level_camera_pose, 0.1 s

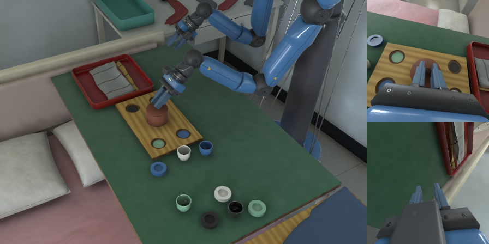R -32 1010 1655, -64 75 -17, -72 -67 -19, 33. L -86 990 1195, -63 68 -37, -51 0 86, 18. Base. Camera 1097, 1 67 74, 100 -2 0
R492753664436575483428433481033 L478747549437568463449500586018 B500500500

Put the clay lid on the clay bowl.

L478748549437568463449500586013
